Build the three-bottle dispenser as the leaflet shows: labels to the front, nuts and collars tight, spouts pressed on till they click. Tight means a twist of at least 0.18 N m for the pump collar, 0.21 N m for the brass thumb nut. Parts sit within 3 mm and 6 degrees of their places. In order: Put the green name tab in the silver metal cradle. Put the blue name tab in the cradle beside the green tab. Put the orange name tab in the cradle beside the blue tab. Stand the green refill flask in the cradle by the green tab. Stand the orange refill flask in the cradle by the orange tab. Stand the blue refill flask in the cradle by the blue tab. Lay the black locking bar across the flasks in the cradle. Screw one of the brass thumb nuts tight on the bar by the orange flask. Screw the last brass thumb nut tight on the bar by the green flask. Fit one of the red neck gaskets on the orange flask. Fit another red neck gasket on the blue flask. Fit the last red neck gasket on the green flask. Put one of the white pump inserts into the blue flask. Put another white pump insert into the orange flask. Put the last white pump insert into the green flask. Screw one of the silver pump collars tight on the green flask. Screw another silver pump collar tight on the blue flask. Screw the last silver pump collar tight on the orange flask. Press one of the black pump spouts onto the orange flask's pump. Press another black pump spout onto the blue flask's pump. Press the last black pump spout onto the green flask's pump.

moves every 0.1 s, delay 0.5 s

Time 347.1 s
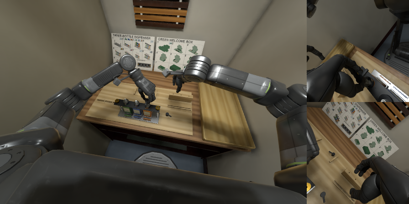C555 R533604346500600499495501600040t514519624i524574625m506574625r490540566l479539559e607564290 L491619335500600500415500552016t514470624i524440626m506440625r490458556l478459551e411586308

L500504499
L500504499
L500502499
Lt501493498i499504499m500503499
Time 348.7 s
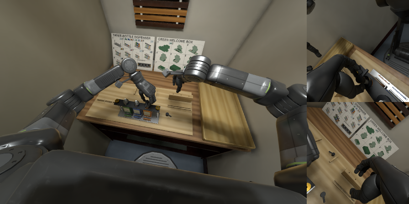C555 R533604346500600499495501600040t514519624i524574625m506574625r490540566l479539559e607564290 L491623335499600498414500551027t514475624i524434626m506434626r490458558l478459552e412588307

Lr500500502
Ll500500501
L500498499
L500494499501500500500
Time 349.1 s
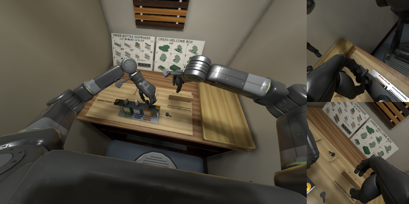C555 R533604346500600499495501600040t514519624i524574625m506574625r490540566l479539559e607564290 L491623335499600498414500551029t515475624i524432626m507432626r490460564l478460558e412588307

L500490498502500499500t500497500i500504500m500504500
L500487498t500495500i500506500m500506500
L500488498t500495500i500506500m500506500
L500492499t500495500i500506500m500506500
Lt500496500i500506500m500506500
Lt500496500i500506500m500506500
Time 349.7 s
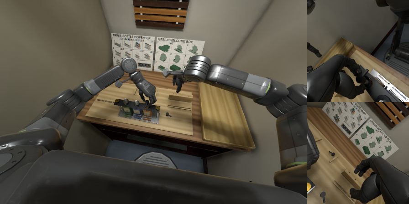C555 R533604346500600499495501600040t514519624i524574625m506574625r490540566l479539559e607563290 L491622335499600499414500551028t515475624i524432626m507432626r490460566l478461559e411587307

L501500499t500496500i500506500m500506500
L501501499t500495500i500506499m500506499
L500501499t500495500i500506499m500505499
L500502499t500495500
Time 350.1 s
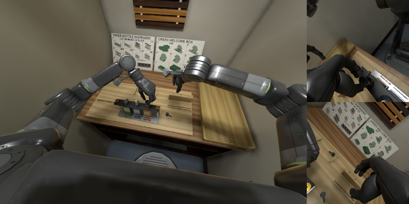C555 R533604346500600499495501600040t514519624i524574625m506574625r490540566l479539559e607564290 L491618334500600500414500551015t515469624i524440626m507440626r490460566l478460559e411586308

L500504499t500495500
L499505499i500499500
L499507499t501492497i499504499m499504498r500500499l501500499
L499509500t502483493i498508497m499508496r500500497l501500497
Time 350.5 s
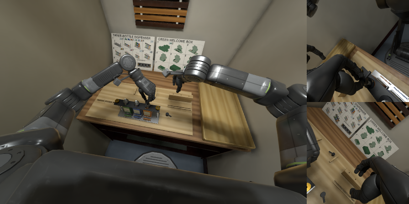C555 R533604346500600499495501600040t514519624i524574625m506574625r490540566l479539559e607564290 L492619334500600500414500551002t515464624i524447625m507447625r490460566l478460559e411587307

L500511500t502478490i497510496m499510495
L499510500i497509496r500500497l500500497
Lt502481492r500500497l500500498
Ll500500498
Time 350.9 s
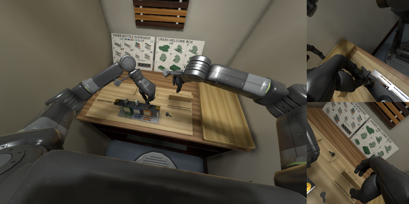C555 R533604346500600500495500600040t514519624i524574625m506574625r490540566l479539559e607564290 L491619335500600500414500551000t515461625i524449625m507449625r490460566l478460559e411587308

Lr500500497l501499498
Ll501499498
R505498499500502500500 L498505500t502482492m499507496r500499497l500499498
R515496498501506500500 L498497500t502483493i498508496l500500498
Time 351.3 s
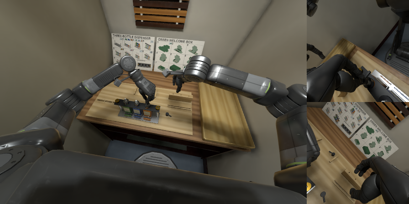C555 R533604346500600500495500600040t514519624i524574625m506574625r490540566l479539559e606564290 L492620335501600500414500551000t515457623i523451625m507452624r490460562l479460556e411587308

R530495495501513500500 L501486500500496501500t502486494i498505497m499504497r499500499l500500499
R546495491500520500500 L507473499501489501500t500500499i500494501m500494500r500501502l500500502
R557495487500524500500 L514476498501480501500t499516501i500483501m500481502r500501506l500501503e497490503
R560496486500525500500 L520491498501471501500t499522501i502478501m500482501l500501507
R551500488500522500500 L524507499501465501500i500484500m499483501l500501505
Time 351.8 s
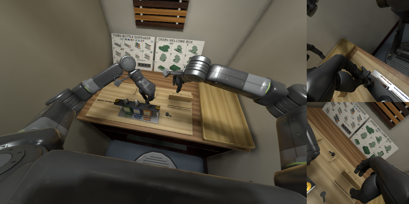C555 R534604346500600500497500600040t514519624i524574625m506574625r490540566l479539559e608563289 L491619335500600500414500551000t515457623i523451625m507452624r491459558l479459553e411587308

R536505492500516499500 L525516500502463501500r500500502l500501504
R520507496500510499500 L525520501502462502500r500500502
R508504498 L525522501503461502500i500499500
R501500499 L525522501503461501500r500500502
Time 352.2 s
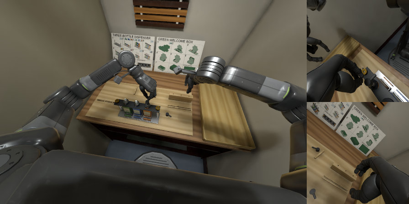C555 R553603342500600501526500597040t514519624i524574625m506574625r490540566l479539559e618562278 L495612335498600500405498532010t515465624i524440626m507440625r490460561l479460555e410584308

L526523500504462501500r500499501
L525525500504463501500
L524528500504464501500
L523533500504465501500
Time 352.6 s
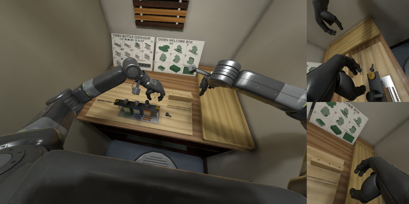C555 R567605340500600501545499589040t514519624i524574625m506574625r490540566l479539559e622562274 L505619336495600501402495480036t515479624i524428626m506428625r490460565l478461560e414590307

L522538500504467501500
L518543499504471501500
L514546499503477502500
L508542499502485501500
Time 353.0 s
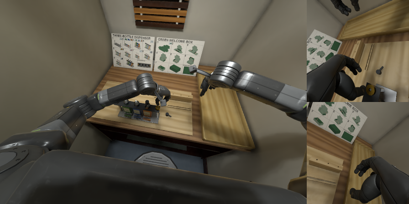C555 R567605340500600501545499589040t514519624i524574625m506574625r490540566l479539559e622562274 L515629336493600502426496433037t515479624i524428626m506428625r490460566l478461560e427600305

L503533499501492501500e510509491
L499521499
L499508500
hold
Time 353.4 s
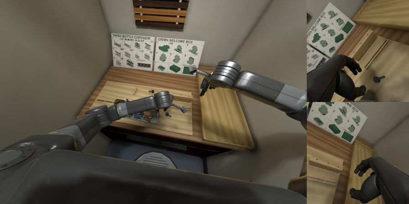C555 R567605340500600501545499589040t514519624i524574625m506574625r490540566l479539559e622562274 L524645337491600503462499408037t515479624i524428626m506428625r490460566l478461560e442610299

hold
hold
hold
hold
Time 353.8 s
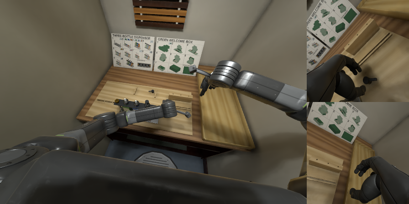C555 R567604340500600501545499589040t514519624i524574625m506574625r490540566l479539559e622562274 L525657337490599503472500404037t515479624i524428626m506428625r490460566l478461560e445613296

R497499499 L498499499
R496499499
hold
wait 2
L499505499
